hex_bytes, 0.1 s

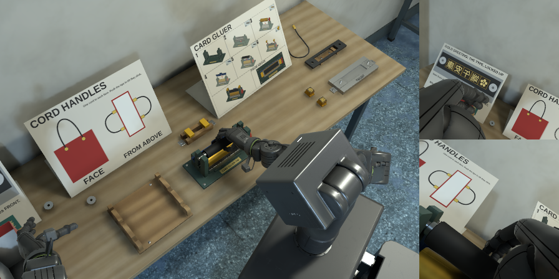R 49 1211 823, -48 83 28, -54 -53 66, 26, tips 14 20 104, 20 59 106, 5 58 105, -9 36 47, -18 35 43. L -329 854 372, 23 57 79, 97 -16 -16, 81, tips 13 10 103, 18 -89 104, 3 -89 105, -11 -90 102, -24 -88 86. Base. Camera 1303, 0 82 57, 100 0 0

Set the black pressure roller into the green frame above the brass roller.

800800800800800800DB6800800800800800800800800800800800800800800800800800800800800800000800800800800800800800800800800800800800800800800800800
